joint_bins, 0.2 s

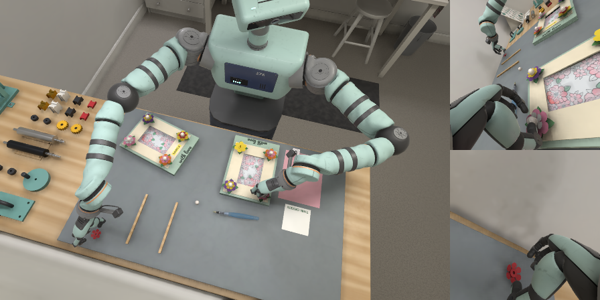R joints 97 49 -96 42 -113 58 -147, 755 -356 31, 0 0 -100, 91 -42 0, 29, tips 13 11 91, 13 68 91, 6 37 63. L joints 76 72 -60 118 103 -61 20, 490 139 55, 0 0 -100, -51 86 0, 12, tips 16 -20 91, 17 -52 93, 5 -37 54. Torso joints 176. Base. Camera 814 55 911, -46 -8 -88, -25 97 4

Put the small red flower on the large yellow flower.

128 128 128 128 128 128 128 92 128 128 128 128 128 128 128 128 128 129 128 128 128 129 127 128 30 127 126 128 127 129 127 128 128 130 128 128 128 128
